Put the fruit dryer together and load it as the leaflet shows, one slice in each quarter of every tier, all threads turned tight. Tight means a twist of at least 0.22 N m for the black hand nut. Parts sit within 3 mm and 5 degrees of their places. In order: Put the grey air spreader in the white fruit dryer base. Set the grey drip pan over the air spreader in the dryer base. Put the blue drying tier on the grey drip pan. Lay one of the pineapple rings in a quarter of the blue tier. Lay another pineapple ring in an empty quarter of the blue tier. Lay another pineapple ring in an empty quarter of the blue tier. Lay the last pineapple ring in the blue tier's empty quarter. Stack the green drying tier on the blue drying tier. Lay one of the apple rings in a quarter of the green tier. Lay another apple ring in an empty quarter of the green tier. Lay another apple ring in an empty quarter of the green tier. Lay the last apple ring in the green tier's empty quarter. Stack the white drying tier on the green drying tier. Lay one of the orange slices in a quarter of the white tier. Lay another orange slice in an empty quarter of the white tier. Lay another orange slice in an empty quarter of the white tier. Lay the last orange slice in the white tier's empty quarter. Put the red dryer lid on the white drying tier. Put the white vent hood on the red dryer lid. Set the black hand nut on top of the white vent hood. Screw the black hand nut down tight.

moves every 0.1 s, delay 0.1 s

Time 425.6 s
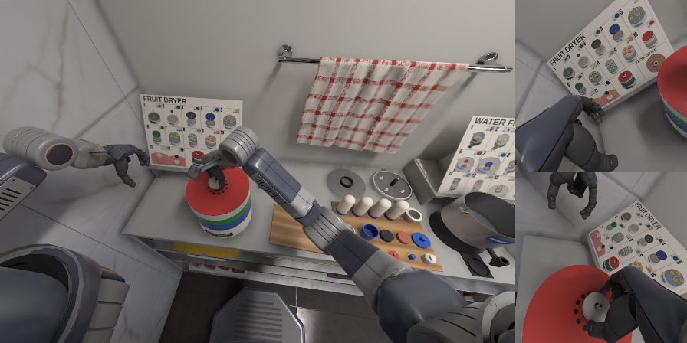C550 R464615337494600496434500575031t516513624i515575625m506544569r490541560l479540555e542609292 L404607338500600500497500400068t515495624i524412625m506411625r490460566l479461559e372565240 E505550

hold
hold
Rt500503500i500498500
Rt501500500i500501500
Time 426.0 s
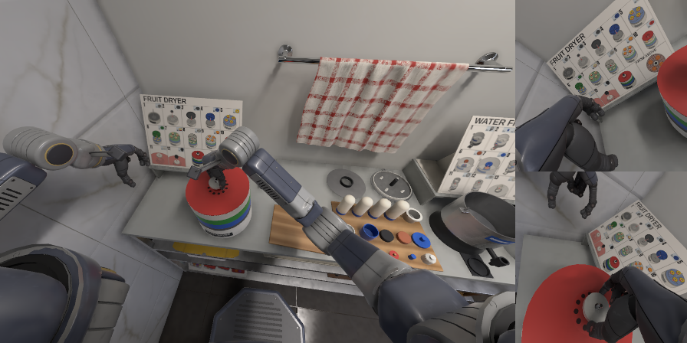C550 R464615337494600496434500575032t514513624i515575625m506544569r490541560l479540555e542609292 L404607338500600500497500400068t515495624i524412625m506411625r490460566l479461559e372565240 E505550

Rt501499500i500502500
Rt501497500i500503500
Rt500496500i500504500
Rt500493500i500509500m500500501r500500501l500500501
Rt500496500i500508500m500500503r500499503l500500502
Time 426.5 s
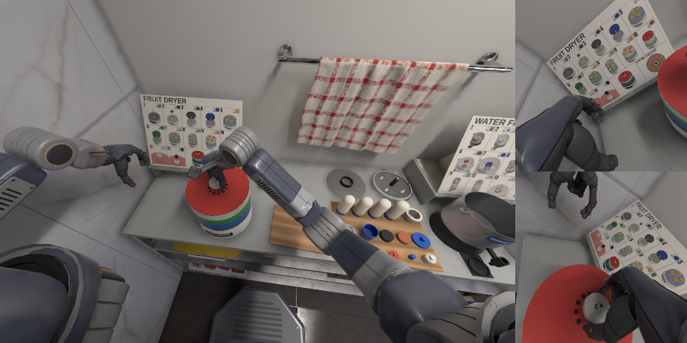C550 R464615337494600496434499575037t515509624i515579625m506544569r490541560l479540555e542609292 L404607338500600500497500400068t515495624i524412625m506411625r490460566l479461559e372565240 E505550

Rm500500504
Rt500501500i500502500m500500504r500499503l500500502
Rl500500502
R501495498r500500502
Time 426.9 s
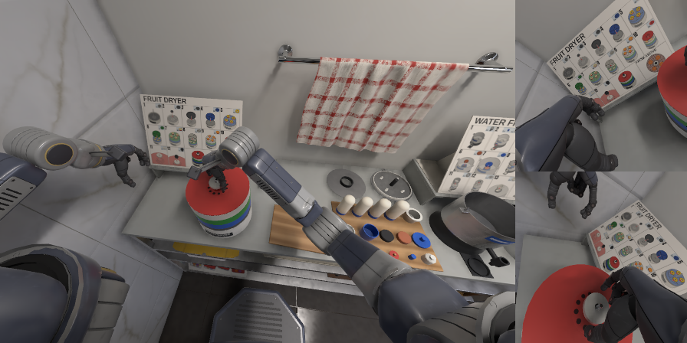C550 R464615337494600496434499575043t515507624i515586625m506543573r490540564l479540558e542609292 L404607338500600500497500400068t515495624i524412625m506411625r490460566l479461559e372565240 E505550

R501486499
R501480499r500500501l500499501
R501480499
R501485498
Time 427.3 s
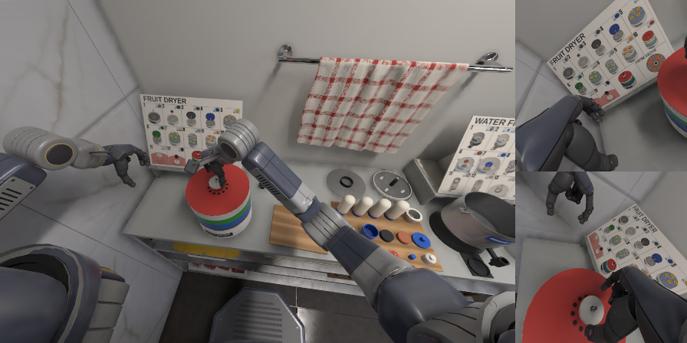C550 R464609337494600496434499575043t515507624i515586625m506543574r490540565l479539559e541607294 L404607338500600500497500400068t515495624i524412625m506411625r490460566l479461559e372565240 E505550

R501493498
hold
R501499499
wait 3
Rt500498501i501503501m500500505
Rt500492501i504509501m499502521
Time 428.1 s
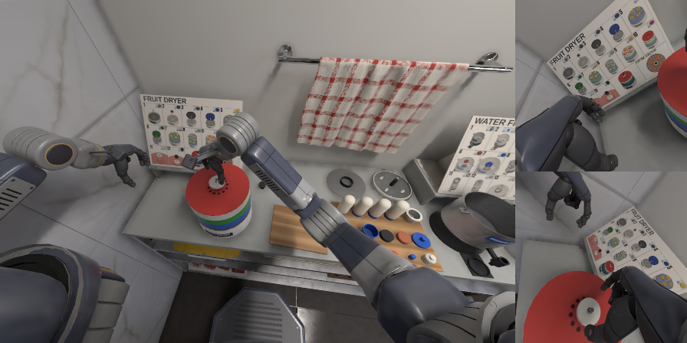C550 R464607337494600496434499575043t515507624i515586625m506543574r490540566l478539559e540605295 L404607338500600500497500400068t515495624i524412625m506411625r490460566l479461559e372565240 E505550

Rt500486500i505512500m498522542
Rt500484498i506511499m500555544
Ri505511498m501553528
Rm502536509
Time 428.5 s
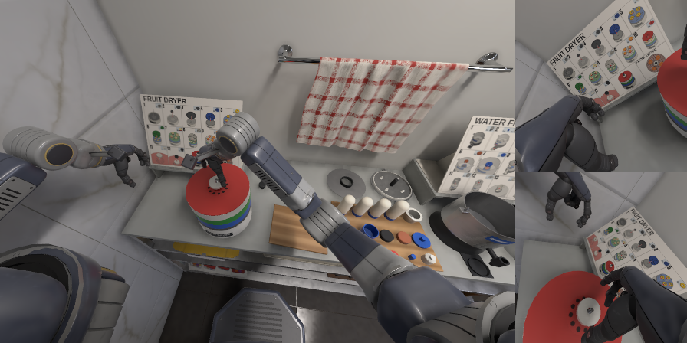C550 R464607337494600496434499575073t515493625i520599626m504565617r490540566l478539559e540605295 L404607338500600500497500400068t515495624i524412625m506411625r490460566l479461559e372565240 E505550

Ri502504499m501518500
hold
R502499500t500503501i500493501m500496499
R509499505500499499500t500511501i500485501m500489500
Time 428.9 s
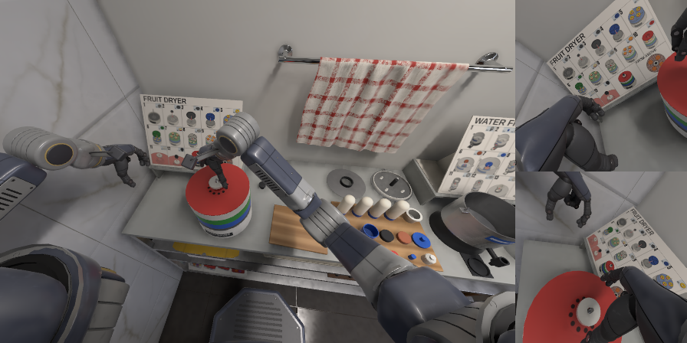C550 R464607337494600496434499575096t515488623i524606624m506605626r490540566l478539559e540605295 L404607338500600500497500400068t515495624i524412625m506411625r490460566l479461559e372565240 E505550

R517499512501497499500i500486501m500488500
R527500520501495500500t500512500i500488500m500488500 L501499499
R535500526501494500500t500511500i500488500m500488500
R538501530501494499500t500512500i500489500m500488500
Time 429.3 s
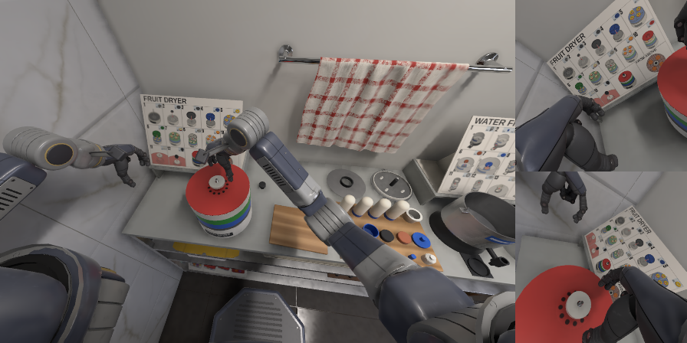C550 R471607343496600496431499572076t515500624i523590626m506592625r490540566l478539559e544605296 L404607338500600500497500400068t515495624i524412625m506411625r490460566l479461559e373565240 E505550

R538503530501493499500t500513500i500496500m500490500
R536510528501493499500t500504500i500496500m500495500
R533517525502494499500t500503500m500497500
R526526520502495499500t500499500i500499500
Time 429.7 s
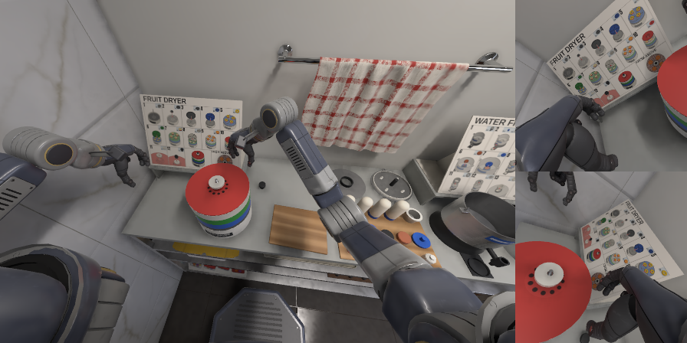C550 R487609356497600497423500564051t515514624i523580626m506579625r490540566l478539559e552604297 L404607338500600500497500400068t515495624i524412625m506411625r490460566l479461559e372565240 E505550

R521532515501496500500t500504500i500499500m500497500r500501499l501500499
R515535510501497500500t500503500m500499500r500500501l501500500
R512537508501498499500t500503500i500497500m500498500r499500500
R510539506501497499500t500501500i500499500m500501500r500500501l500500501
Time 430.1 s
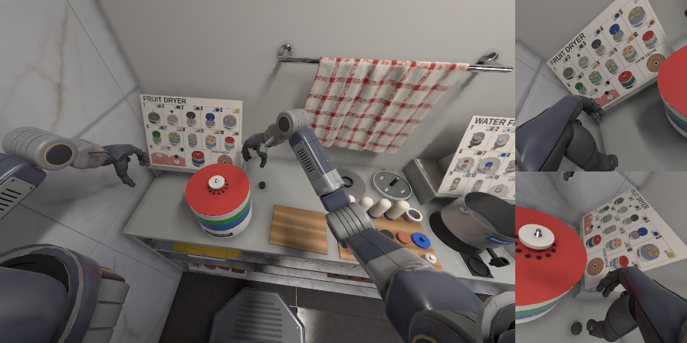C550 R497625364498600499419499559046t515516624i523578626m506576625r490540566l479539559e557609292 L404607338500600500497500400068t515495624i524412625m506411625r490460566l479461559e372565240 E505550

R509539506501497500500
R509539506501498500500
R510539506501498500500
R510538506501497500500
